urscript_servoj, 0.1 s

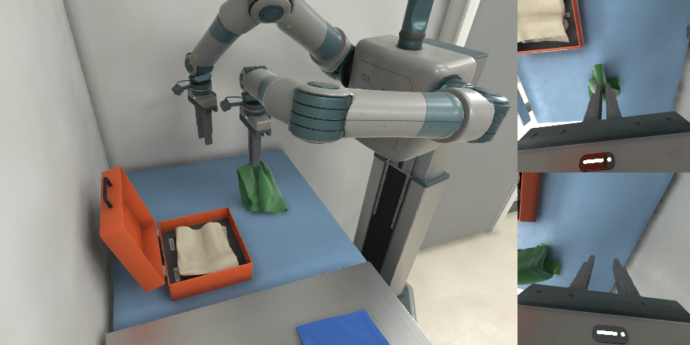R joints 126 -18 135 118 68 49 100, 512 -379 168, 0 0 -100, 5 -100 0, 44. L joints 100 -5 -97 101 -82 80 -82, 440 -158 173, 0 0 -100, -12 -99 0, 9. Torso joints 749. Base. Camera 883 617 749, -42 -71 -57, -87 50 2
servoj([2.2033, -0.3137, 2.3649, 2.0530, 1.1783, 0.8507, 1.7507]) # right
rq_move(168) # right
servoj([1.7483, -0.0803, -1.6944, 1.7695, -1.4231, 1.4012, -1.4353]) # left
rq_move(238) # left
set_torso([0.749])
set_base([0.000, 0.000, 0.0000])

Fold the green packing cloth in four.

servoj([1.7110, -0.1426, -1.7221, 1.7154, -1.4595, 1.3795, -1.4343]) # left
rq_move(243) # left
